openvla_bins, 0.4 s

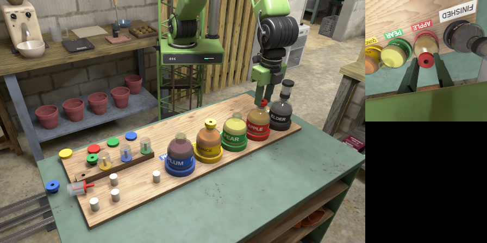R 271 -63 959, -2 82 58, 84 -30 45, 34. Base. Camera 638, 2 -82 -58

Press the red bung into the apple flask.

128 125 126 129 128 128 120 128 128 128
